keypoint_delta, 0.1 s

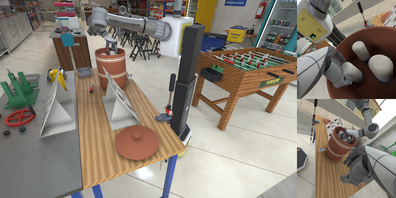R -277 293 1641, 0 100 0, -30 0 -95, 36, tips 14 25 134, 25 77 136, 6 77 136, -11 43 71. L -306 393 1342, 1 100 2, -97 0 24, 27, tips 14 -22 134, 17 -82 135, 7 -49 68, -11 -46 60. Base. Camera 1481, 2 54 84, 100 -4 0

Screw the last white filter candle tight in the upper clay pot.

R501500500501499504498499495t500500500i500500499m500500500r500500500 L501500500519499505477500487t501475493i503526494m500500500r500500500 B500500500
